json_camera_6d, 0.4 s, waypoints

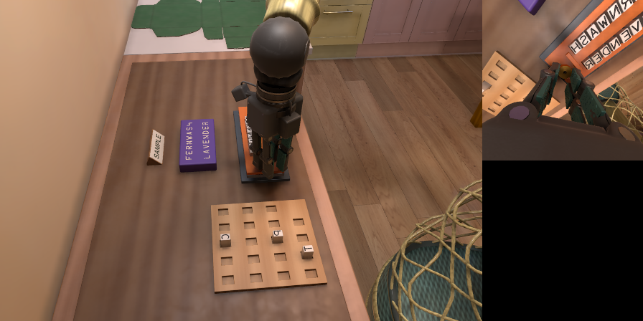R 55 0 710, -1 72 70, 81 -40 42, 21. Camera 555, 1 -71 -70
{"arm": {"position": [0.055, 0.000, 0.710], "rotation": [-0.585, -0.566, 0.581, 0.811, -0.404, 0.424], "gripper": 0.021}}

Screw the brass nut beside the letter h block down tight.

{"arm": {"position": [0.043, 0.001, 0.708], "rotation": [0.253, -0.676, 0.692, 0.967, 0.187, -0.171], "gripper": 0.011}}
